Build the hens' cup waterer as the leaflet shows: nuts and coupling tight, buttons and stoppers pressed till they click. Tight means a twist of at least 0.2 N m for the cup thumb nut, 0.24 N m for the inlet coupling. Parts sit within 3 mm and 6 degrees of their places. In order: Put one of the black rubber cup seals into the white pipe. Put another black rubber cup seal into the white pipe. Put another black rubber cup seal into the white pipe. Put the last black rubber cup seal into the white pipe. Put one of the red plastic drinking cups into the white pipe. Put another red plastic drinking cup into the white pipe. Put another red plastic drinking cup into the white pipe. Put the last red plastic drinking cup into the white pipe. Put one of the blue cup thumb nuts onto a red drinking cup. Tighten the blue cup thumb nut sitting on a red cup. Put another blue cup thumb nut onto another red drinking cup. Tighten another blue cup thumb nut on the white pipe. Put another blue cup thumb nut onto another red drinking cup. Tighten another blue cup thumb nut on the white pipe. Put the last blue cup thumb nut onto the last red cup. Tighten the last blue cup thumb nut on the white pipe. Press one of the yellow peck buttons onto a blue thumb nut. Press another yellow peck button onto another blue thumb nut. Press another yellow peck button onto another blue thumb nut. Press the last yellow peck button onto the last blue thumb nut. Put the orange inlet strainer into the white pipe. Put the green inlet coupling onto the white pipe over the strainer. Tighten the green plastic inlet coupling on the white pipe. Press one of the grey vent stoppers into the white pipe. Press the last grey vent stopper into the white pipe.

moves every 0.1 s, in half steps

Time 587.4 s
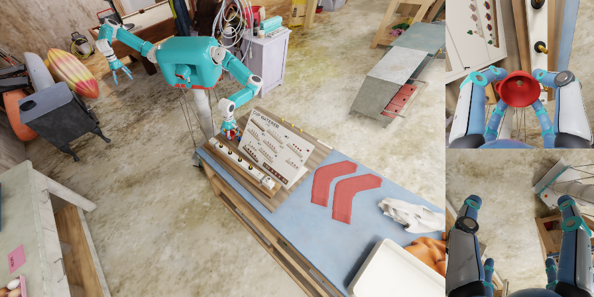C551 R305650553500600499594500467126t500427623i572500623m500572623r428500623e290595625 L486706444500600500484500401053t500533624i533500624m500467624r467500624e525664503

L483506425
L486516453
L493512478
L498504494498500498500
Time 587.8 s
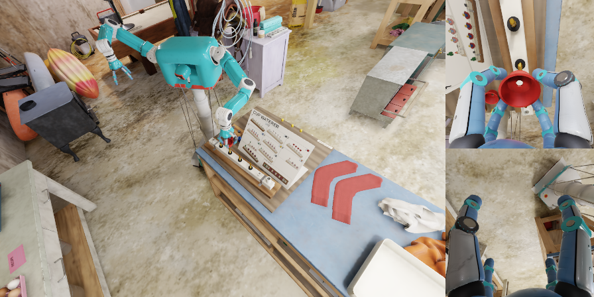C551 R304650553500600499594499467126t500427623i572500623m500572623r428500623e290595625 L483709432500600499484499401053t500533624i533500624m500467624r467500624e514663497

Lm500501499
hold
Lm500502499
L502496502
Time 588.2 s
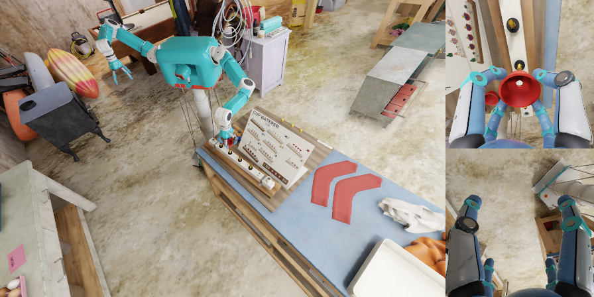C551 R304650553500600499594499467126t500427623i572500623m500572623r428500623e290595625 L482709432501600498483498401053t500533624i533500624m500467623r467500624e514663497

hold
L502496504
L502496502t500499499
L502496502
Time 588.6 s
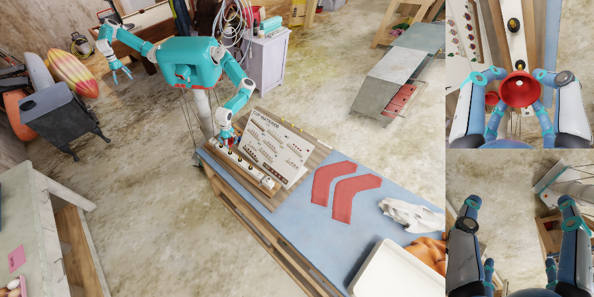C551 R304650553500600499594499467126t500427623i572500623m500572623r428500623e290595625 L483709432501600498484498401052t500533623i533500624m500467623r467500624e515663497

Lt500498499m500502500
hold
hold
L500510498
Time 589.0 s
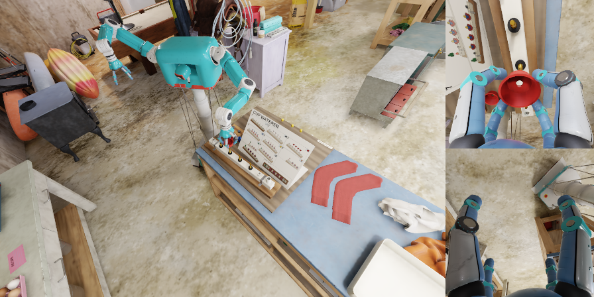C551 R304650553500600499594500467126t500427623i572500623m500572623r428500623e290595625 L483709432501600498483498401052t500532623i533500624m500467623r467500624e515663497

L500524496
L498526498
L500522500t500498500
L500522500
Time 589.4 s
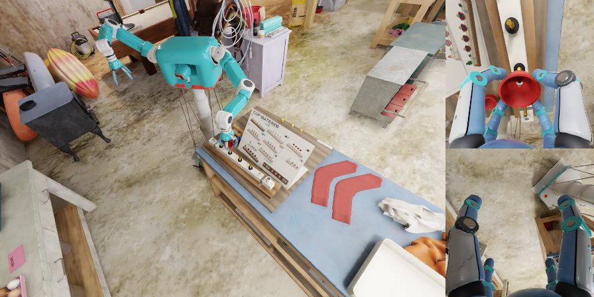C551 R304650553500600499594500467126t500427623i572500623m500572623r428500623e290595625 L483714431501600498483498401052t500532623i533500624m500467623r467500624e513665497

L500524502
L500526502
L500526500
L500526500t500499500m500503500e492520504
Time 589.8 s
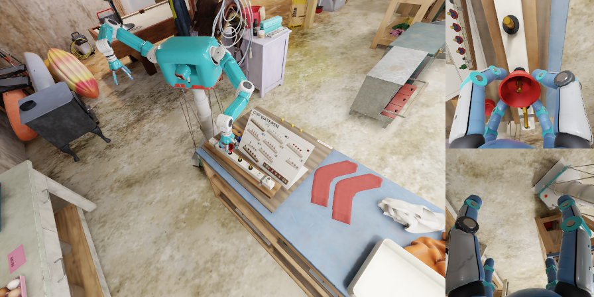C551 R305650553500600499594499467126t500427623i572500623m500572623r428500623e290595625 L483720431501600498484498401052t500532623i533500624m500467623r467500624e513667497

L500528502
L500526502
L500522500
L500512502
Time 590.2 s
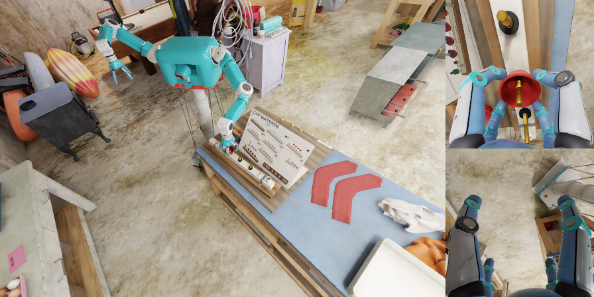C551 R305650553500600499594499467126t500427623i572500623m500572623r428500623e290595625 L483727431501600498483499401051t500532623i533500624m500468624r467500624e511671498

Lt500498500
Lm500502499
hold
hold
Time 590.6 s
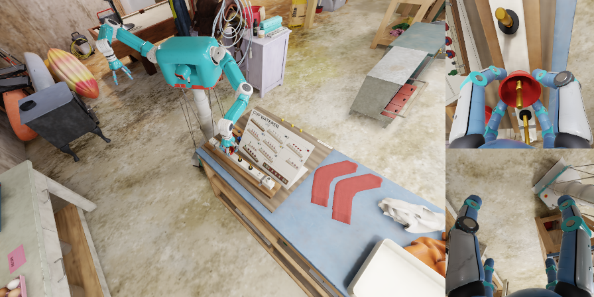C551 R304650553500600499594499467126t500427623i572500623m500572623r428500623e290595625 L483727431501600498483498401051t500532624i533500624m500468623r467500624e511671498

Lt500502499i503500499m500498499r497500499
L502496500t500507500i506500500m500493500r493500500
Lt500508500m500492500
L500492500t500506500
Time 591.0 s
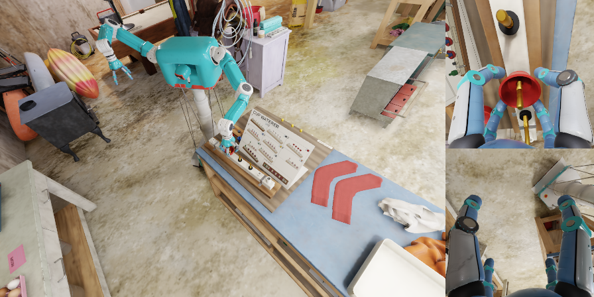C551 R304650553500600499594499467126t500427623i572500623m500572623r428500623e290595625 L483727431501600498483498401061t500537623i537500623m500464623r463500623e511671498

L500472502t500502500i502500500m500497500r498500500
L500450502
L500432506
L500426512
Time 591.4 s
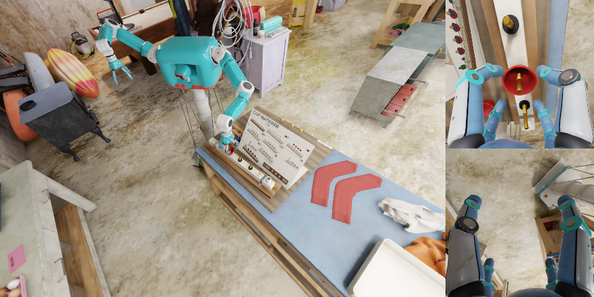C551 R305650553500600499594499467126t500427623i572500623m500572623r428500623e290595625 L483720431501600498483498401066t500540623i539500624m500461623r461500623e513667497

L501444530500498500500
L500472554502496502500
L501494578502496502500
L502504594502496500500
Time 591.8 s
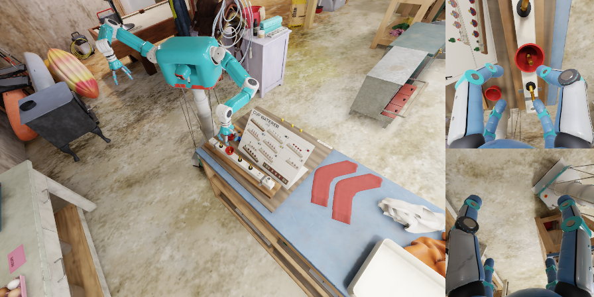C551 R304650553500600500594499467126t500427623i572500623m500572623r428500623e290595625 L483710442500600498486498401066t500539623i539500624m500461623r461500623e522666502

L502520598502494500500e554526552
L500534594502494500500e546530552
L499548586502496500500e538532550
L499558578502496500500e532530547
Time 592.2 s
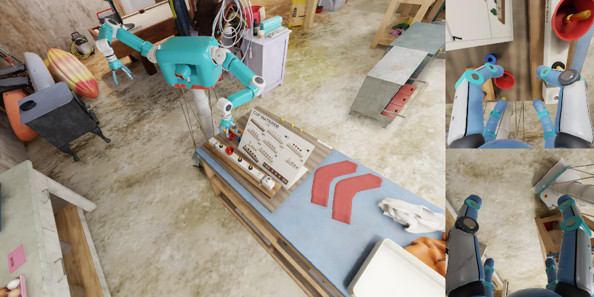C551 R305650553500600500594500467126t500427623i572500623m500572623r428500623e290595625 L483718463500600499489499401066t500539623i539500624m500461623r461500623e533672514

L499566572502494500500
L497566564
L496554550500496502500
L499536534
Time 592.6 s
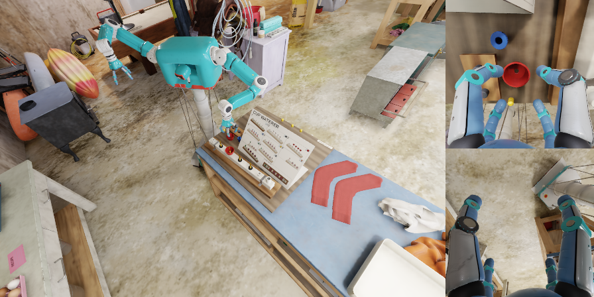C551 R305650553500600499594500467126t500427623i572500623m500572623r428500623e290595625 L482731477500600499493499400066t500539623i539500624m500461623r461500623e538678522

L501518520
L500504508502500500500
hold
hold
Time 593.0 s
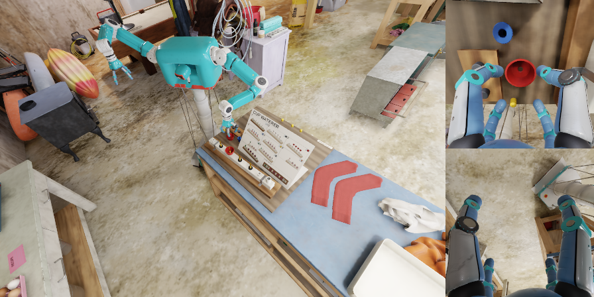C551 R304650553500600499594499467126t500427623i572500623m500572623r428500623e290595625 L482734479500600500494500400066t500539623i539500624m500461623r461500623e538679524

L500498500
hold
L498500500
hold
L500498500
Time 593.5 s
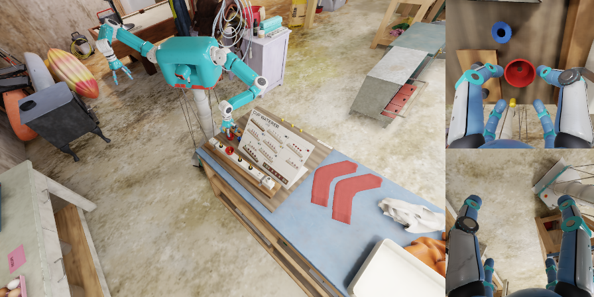C551 R304650553500600499594499467126t500427623i572500623m500572623r428500623e290595625 L482734479500600500493500400066t500539623i539500624m500461623r461500623e538679524

hold
hold
L502510498
L504524498
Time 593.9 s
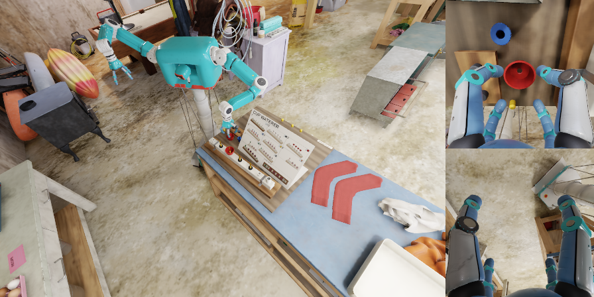C551 R304650553500600499594499467126t500427623i572500623m500572623r428500623e290595625 L482736478500600500493500400066t500539623i539500624m500461623r461500623e538679524

L504532500
L502534500
L500532500
L500526500
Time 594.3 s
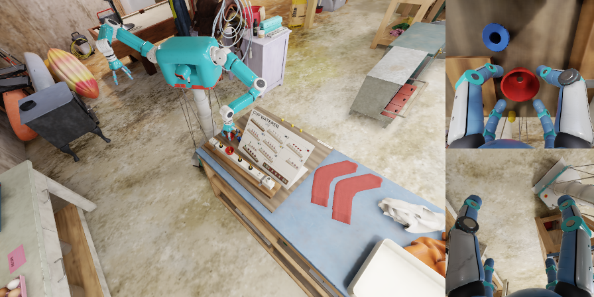C551 R305650553500600499594499467126t500427623i572500623m500572623r428500623e290595625 L483743478500600500493500400066t500539623i539500624m500461623r461500623e537682525

L500514502
hold
hold
L500498500
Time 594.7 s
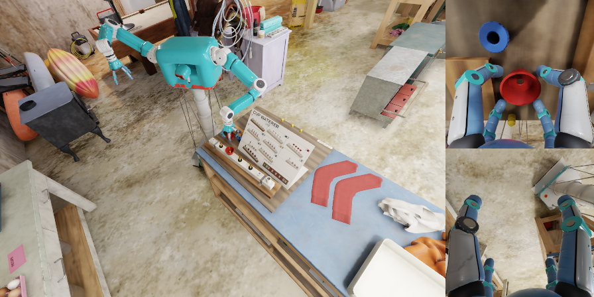C551 R305650553500600499594499467126t500427623i572500623m500572623r428500623e290595625 L483745478500600500493500400066t500539623i539500624m500461623r461500623e536683525

Lt500496500i495500500m500504500r505500500
Lt500495500i494500500m500505500
Lt500495500r505500500
Lt500495500i496500500m500505500r505500500
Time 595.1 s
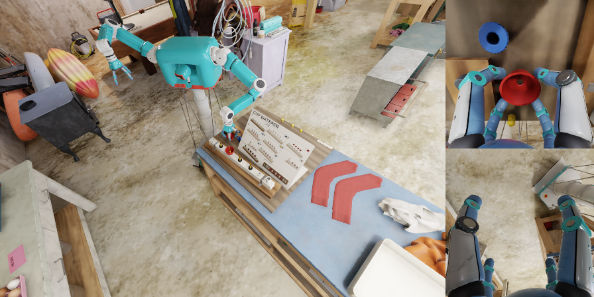C551 R305650553500600499594499467126t500427623i572500623m500572623r428500623e290595625 L483745478500600500493500400057t500535623i534500624m500465623r465500624e536683525

Lt500496499i494500498m500505499r506500498
Lt500493498i490500497m500509498r510500497
L500492500
L500472500
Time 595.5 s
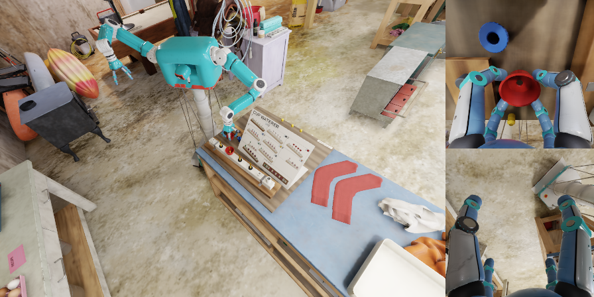C551 R305650553500600499594499467126t500427623i572500623m500572623r428500623e290595625 L482744478500600500493500400052t500532623i532500623m500467623r467500623e536683525

L500446498
L496420490
L491404476
L484404459
